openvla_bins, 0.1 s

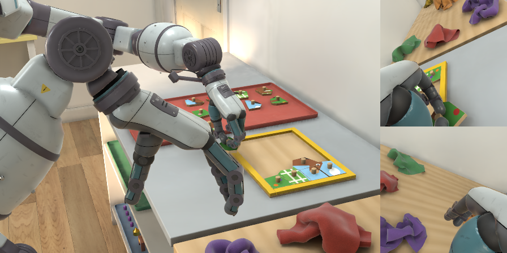R -13 99 741, 4 91 41, 99 1 -13, 119, tips 21 -14 152, 30 130 154, 6 130 155. L 102 48 1364, 8 92 39, -60 -27 76, 0, tips 25 -46 132, 28 -72 135, 9 -56 78. Base. Camera 654, -4 -91 -41

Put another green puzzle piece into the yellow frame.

128 128 128 128 128 128 255 128 128 128 128 128 128 128 128 128 133 129 124 127 115 122 0 128 128 128 128 128 128 128 128 128 128 128 128
